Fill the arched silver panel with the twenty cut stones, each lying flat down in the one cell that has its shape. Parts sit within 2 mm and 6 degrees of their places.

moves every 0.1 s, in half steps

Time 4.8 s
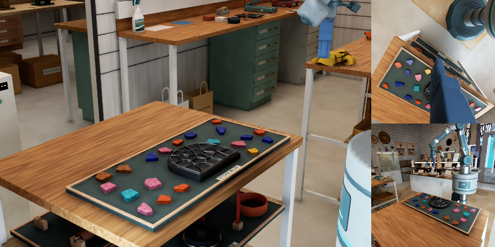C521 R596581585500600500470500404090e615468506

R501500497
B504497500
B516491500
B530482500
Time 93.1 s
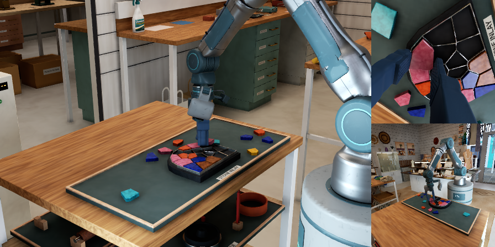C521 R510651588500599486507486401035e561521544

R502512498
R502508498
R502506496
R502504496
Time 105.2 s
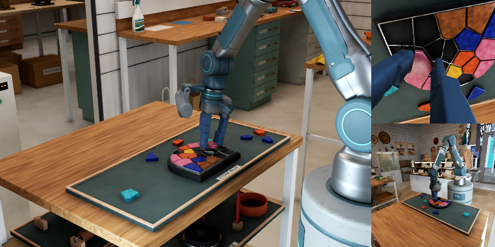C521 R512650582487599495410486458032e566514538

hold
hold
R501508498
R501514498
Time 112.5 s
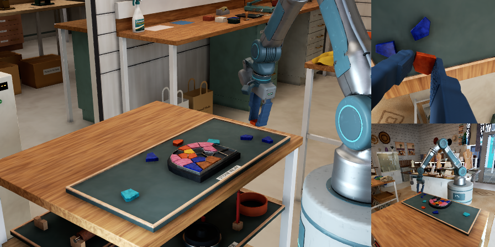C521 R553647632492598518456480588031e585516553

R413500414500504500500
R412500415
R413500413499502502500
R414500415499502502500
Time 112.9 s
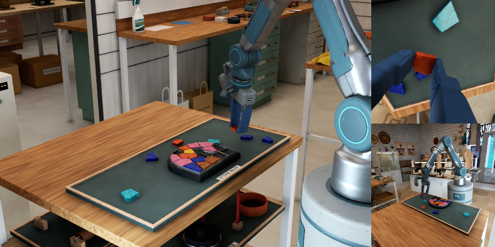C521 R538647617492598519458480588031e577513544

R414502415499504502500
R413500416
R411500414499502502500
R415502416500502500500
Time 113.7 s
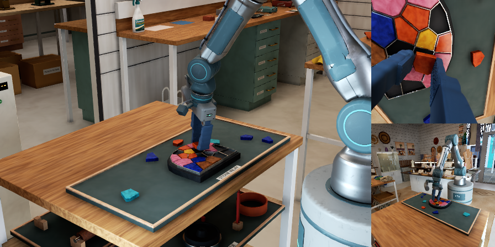C521 R506649587492598520461479590031e562514532

R501502496
hold
hold
R501508496501500498500
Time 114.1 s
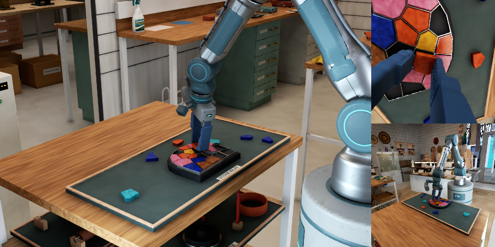C521 R506649587492598519461479590031e562514532

R501514496
R501514496
hold
R503504497
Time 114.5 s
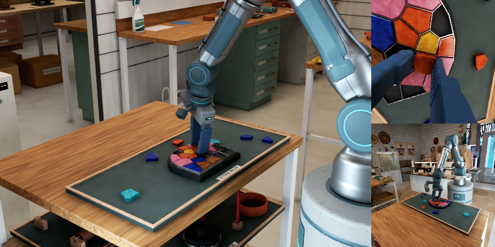C521 R506651587493598519461479590031e561515533

hold
R501504498
hold
hold
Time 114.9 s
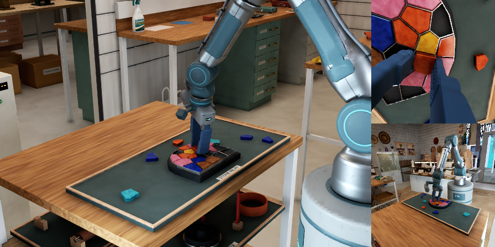C521 R505652587493598519461479590031e560515533

hold
R501500496500500500510
R501500496500500500506
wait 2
R504504495
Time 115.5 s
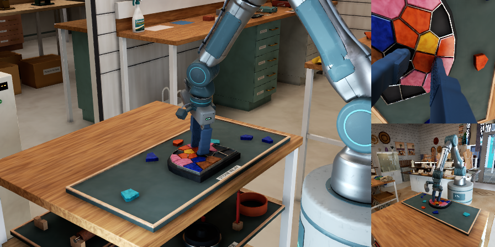C521 R506652587493598519461480590037e560515533

hold
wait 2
R500490500
R503478503502502501495
R515470512502506501500
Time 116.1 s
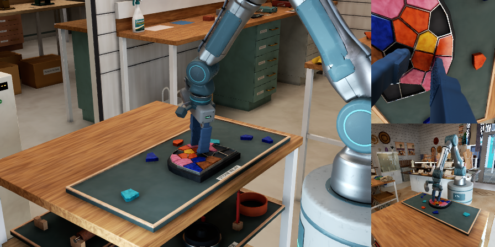C521 R505650587493598519461480590037e561514533

R533474521502510501500
R555484542502518501500
R574494562502526501500
R587500575500530500500
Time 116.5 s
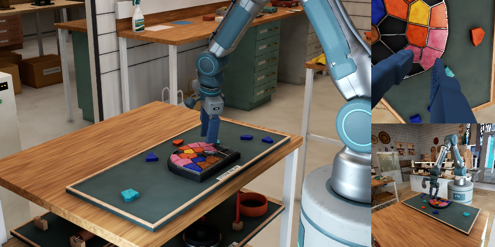C521 R515646596494598521472479594032e567512534

R587502576502530500500
R586502574502530498500
R586500573502530498500
R587500574502532498500
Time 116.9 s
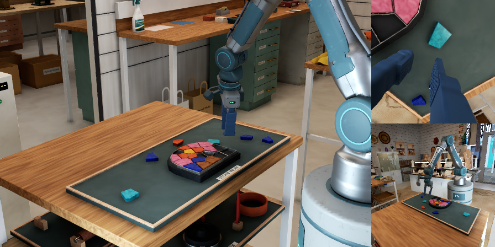C521 R532646612499598521493479597032e574513542

R587504574504530500500
R572520561504526500500
R554536545502518498500
R530530524502510498500
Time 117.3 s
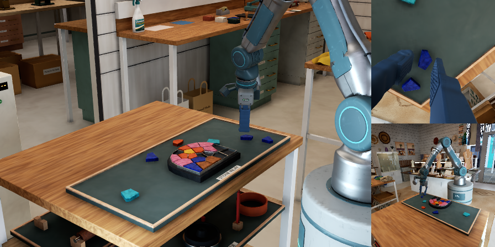C521 R547650625502598522510478597032e578516550

hold
hold
hold
R502502498
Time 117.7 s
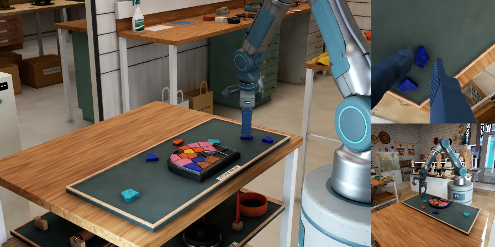C521 R548651626503597523512477597032e578517551

hold
hold
R502502498
hold
hold
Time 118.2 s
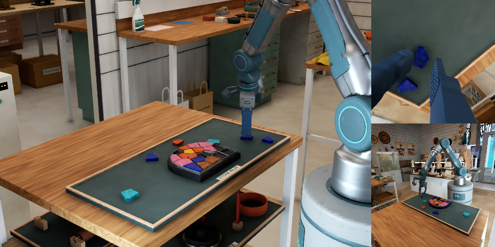C521 R548651626503597523512477597032e578517551

hold
R501516496
R501532496
R502538498
R502528498
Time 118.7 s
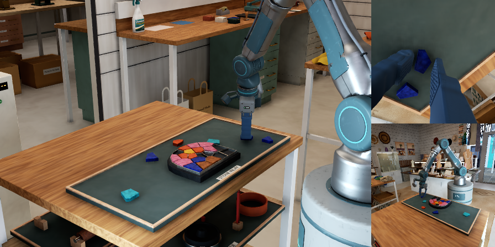C521 R548656626504597523511477597032e576520554

R504518497
R503512495
hold
hold
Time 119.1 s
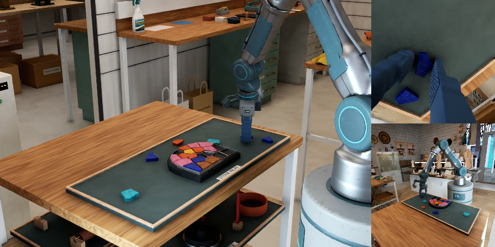C521 R548659626503597523512477597032e576521555

hold
R502504498500500500481
hold
hold
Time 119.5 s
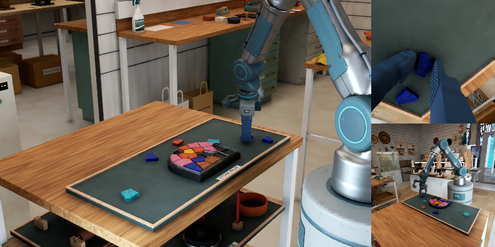C521 R548659626503597522512478597024e576521556

hold
hold
hold
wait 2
R502478498
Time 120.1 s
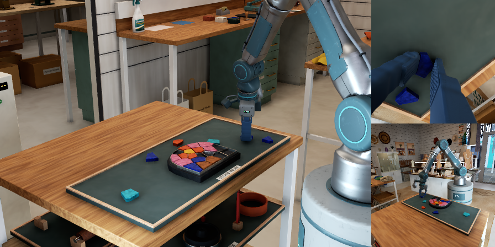C521 R548659626503597522512477597023e576521556

R499456496502496500500
R491442483502482500500
R478450465500462500500
R456468441500434500500
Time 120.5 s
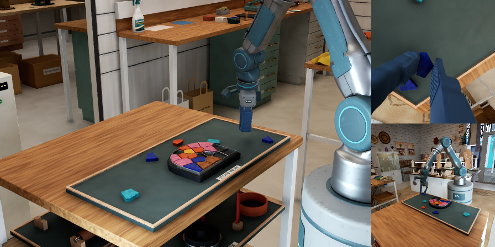C521 R545648622499597523494477597023e578515549

R438488421500408500500
R431500412500396500500
R432502410499396502500
R434502411497396501500
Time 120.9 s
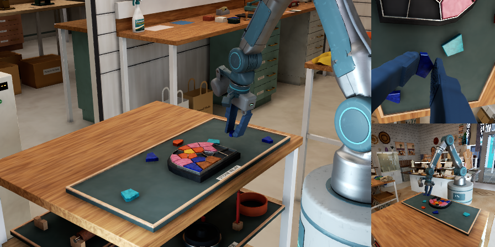C521 R531648605485597518432476569023e577511541

R434500411499396502500
R431500408497394503500
R433502405497392502500
R431502403496392502500
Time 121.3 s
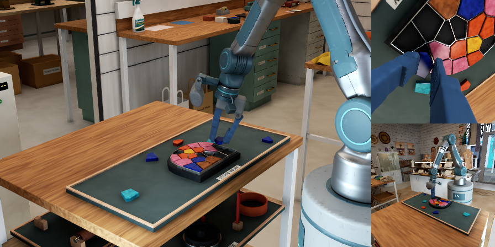C521 R518648587477597503403477504023e574510536

R433502404498392502500
R443506417498406502500
R457514434498426502500
R476514460497456501500
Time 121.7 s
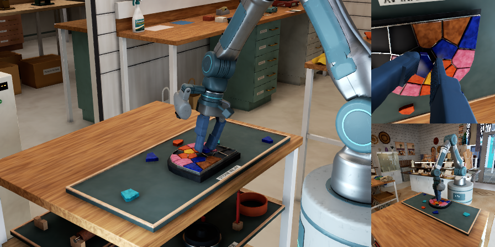C521 R507649572479597489418477448023e567512534

R491508482497482501500
hold
R501500498499500502500
R502502497
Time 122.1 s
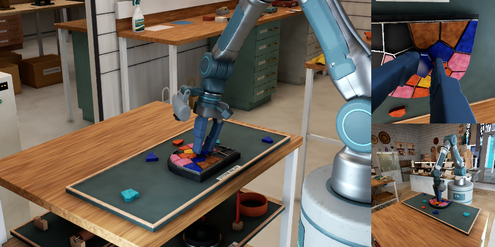C521 R506650571479597487420475446023e566513535

hold
hold
R501506498
R501512498502498501500
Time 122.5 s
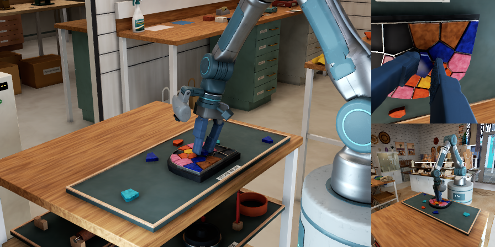C521 R506650571479597487420475445023e566513535

R501514498
R502510497
R502506497
R502504497
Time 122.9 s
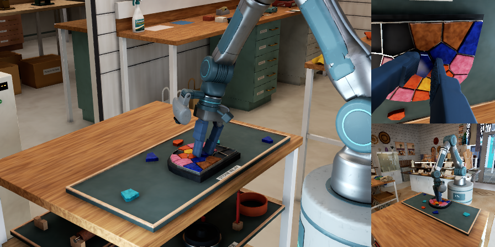C521 R506652571479597488420475445023e565514536

hold
hold
R502504497500500500510
R502504497500500500506
hold
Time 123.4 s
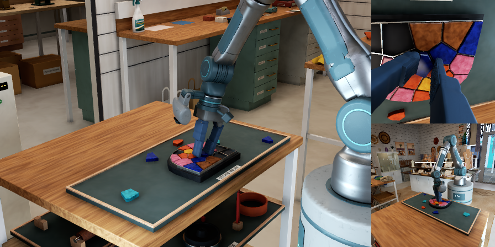C521 R506652571479597487420475445028e565514536

hold
hold
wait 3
R499490495
R494478494501500498515
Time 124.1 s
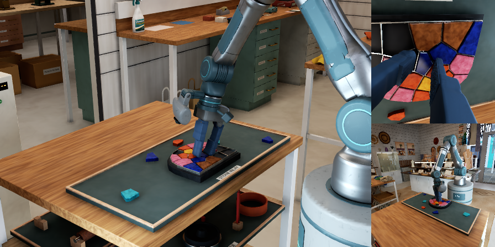C521 R506652571479597487420475445029e565514536

R479470499501502498500
R459472506501506498500
R420482513501510498500
R388494519502514497500
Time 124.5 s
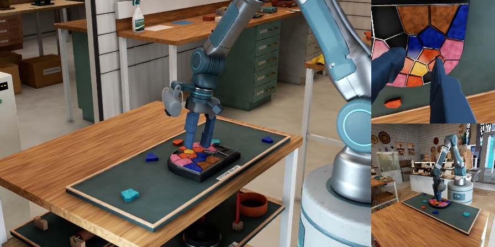C521 R497646573480597489418477448044e563514534

R369502519502516496500
R371506519502516496500
R393518515503514499500
R421530510503512499500
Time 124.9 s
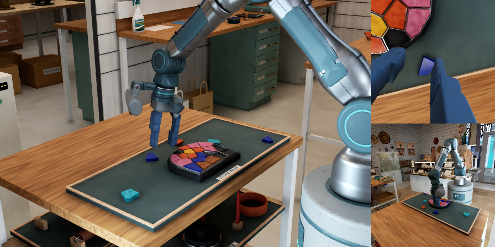C521 R472648577482598492412480457044e548525537

R456526505
hold
hold
hold
